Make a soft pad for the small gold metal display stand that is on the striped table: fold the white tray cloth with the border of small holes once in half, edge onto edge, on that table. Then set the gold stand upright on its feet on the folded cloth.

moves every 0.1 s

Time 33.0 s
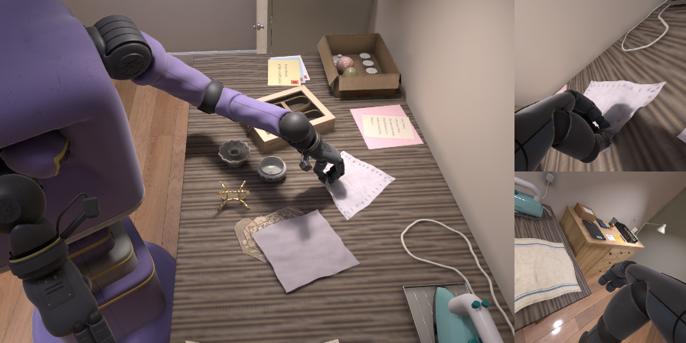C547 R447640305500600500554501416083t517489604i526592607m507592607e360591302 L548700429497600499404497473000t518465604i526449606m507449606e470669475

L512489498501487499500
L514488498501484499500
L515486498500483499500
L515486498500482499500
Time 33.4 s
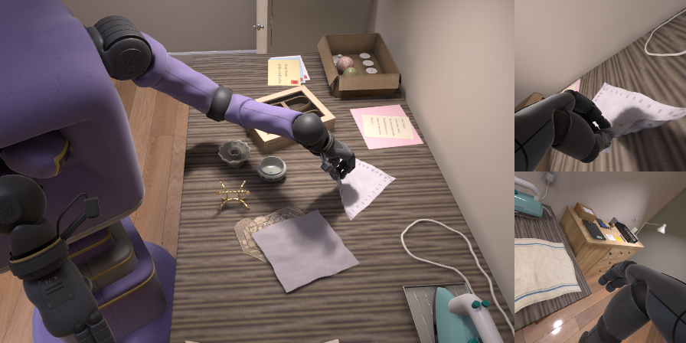C547 R447640305500600500554501416083t517489604i526592607m507592607e360591302 L555695428499600499413498451000t518465604i526449606m507449606e477669467

L514488499501482499500
L512490500501482499500
L510492502500483499500
L508493504500483499500
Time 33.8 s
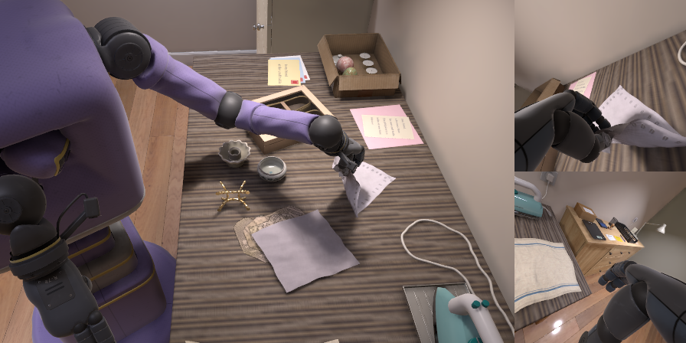C547 R447640305500600501554501416083t517489604i526592607m507592607e360591302 L560692428499600500427499432000t517465604i526450606m507450606e483667458

L507495505501483499500e512494484
L506497506501482499500e511494485
L504499507500482499500e509495485
L502500508500483500500
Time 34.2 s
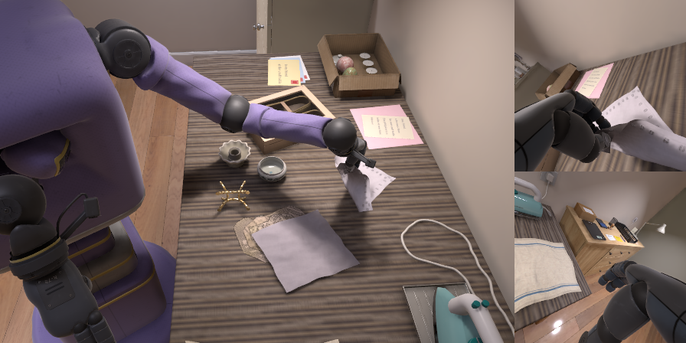C547 R447640305500600500554501416083t517489604i526592607m507592607e360591302 L563691431500600500451500413000t517465604i526450606m507450606e487665451

L501501510500483500500
L501502510500482500500
L501502510500482500500
L501501510500484499500
